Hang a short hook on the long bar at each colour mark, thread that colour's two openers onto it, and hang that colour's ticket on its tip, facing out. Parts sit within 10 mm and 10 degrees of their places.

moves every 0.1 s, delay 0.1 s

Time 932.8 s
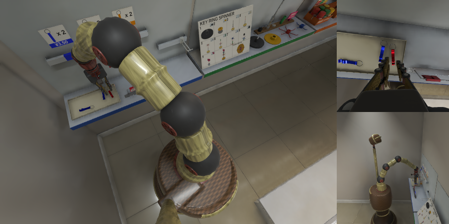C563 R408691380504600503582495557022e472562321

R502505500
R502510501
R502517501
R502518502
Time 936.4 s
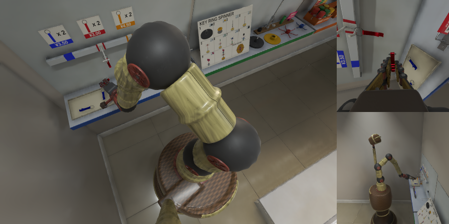C563 R415665373441530575519595477011e496550295

R514469493499523538500
R512472494498519535500
R510477494498515531500
R507484496499510523500
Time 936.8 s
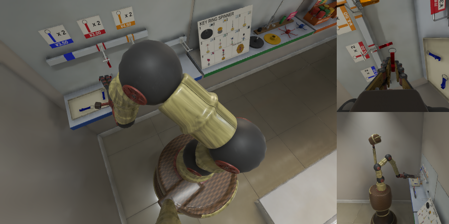C563 R420655371452507588468592476011e493554291

R505490498499506514500
R503495499499503507500
hold
hold
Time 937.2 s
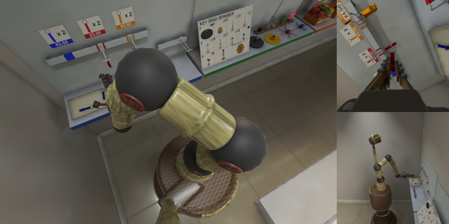C563 R420653371456504590459588476011e491556289

R501498500
R501497500
R500493501502500496500
R499488502505500492500
R496479506507500486500
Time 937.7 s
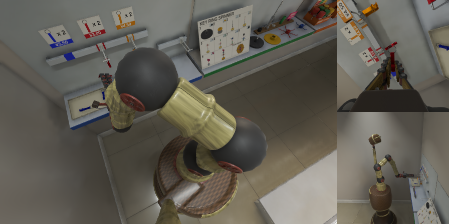C563 R420651371456503590464591479011e492554289

R494473510508500483500
R492473515506500487500
R492480518504500493500
R492489519
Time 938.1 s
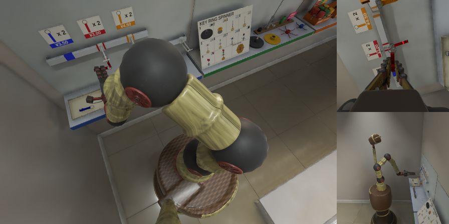C563 R416642377456503590481597487011e495550289

R492495518
R493501515502500496500
R494504513505500490500
R496509510509500481500
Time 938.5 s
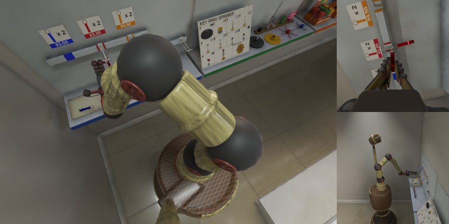C563 R412643384457503590491599492011e492552293

R498513508513500472500
R500516507516500466500
R502516507517500464500
R505515508518500463500
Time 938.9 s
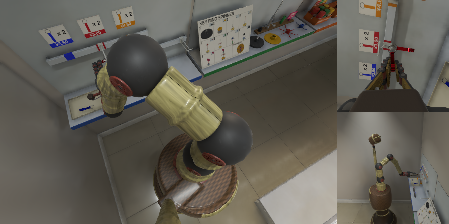C563 R412649387458503591532594511011e486555297

R507513508518500463500
R509511509518500463500
R511510509518500463500
R513509510518500463500
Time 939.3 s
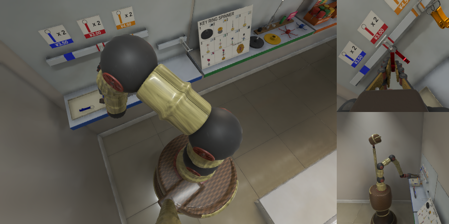C563 R415654390459502591573560531011e482558302

R514508509518500463500
R513505509516501467500
R511504507513501473500
R508502505509501481500
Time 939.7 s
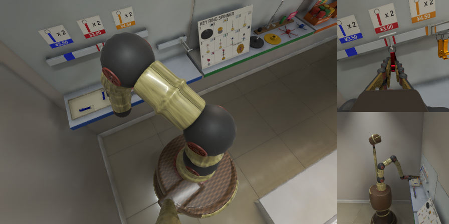C563 R419658394460500592591513539011e480561306

R507503503506500488500
R504501502503500494500
hold
hold
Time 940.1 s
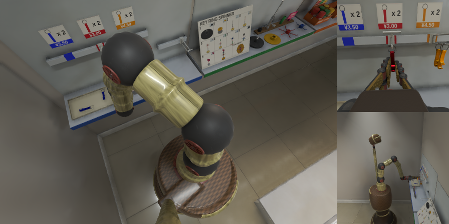C563 R421659395460499592592500540011e480562308

hold
R502498499500500500511
hold
hold
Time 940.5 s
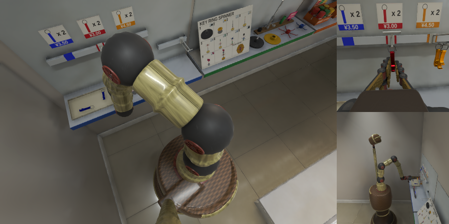C563 R421659395461500592592500539011e480561308

R501499500
hold
hold
hold
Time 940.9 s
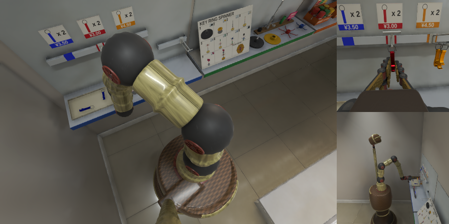C563 R421659395461500592592500539013e479562308

hold
hold
hold
R503497497
